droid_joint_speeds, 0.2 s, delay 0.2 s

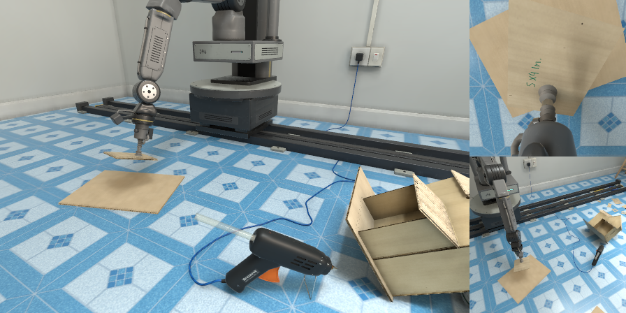R joints -3 85 -2 72 33 4 139, 626 9 97, 33 1 -94, 20 -98 6, 0. Torso joints 12. Base. Camera 1138 658 415, -80 -46 -39, -50 86 0

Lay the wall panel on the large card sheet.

[0.03, 0.82, -0.45, -1.31, -0.06, 0.67, 0.56, 1.00, 0.001, 0.000, 0.000, 0.00]
